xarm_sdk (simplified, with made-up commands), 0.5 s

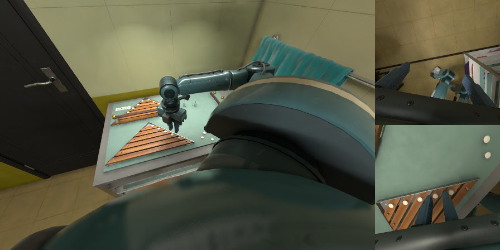R 358 -307 67, 0 0 -100, -98 -17 0, 21. L 302 435 238, 1 0 -100, 52 -85 0, 110. Base. Head -51 48. Camera 79 -61 503, 42 -52 -75, -78 -63 0
right.set_servo_cartesian([357.5, -307.2, 66.6, -179.9, 0.1, -80.0])
right.set_gripper_position(160)
left.set_servo_cartesian([302.1, 435.3, 237.5, 179.8, -0.6, 31.3])
left.set_gripper_position(850)
base.move(0.0, 0.0, 0.0)
head.move(-51.1, 48.3)

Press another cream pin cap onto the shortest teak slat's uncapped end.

right.set_servo_cartesian([302.0, -356.7, 58.5, -179.8, 0.1, -80.0])
right.set_gripper_position(222)
base.move(0.0, 0.3, 0.0)
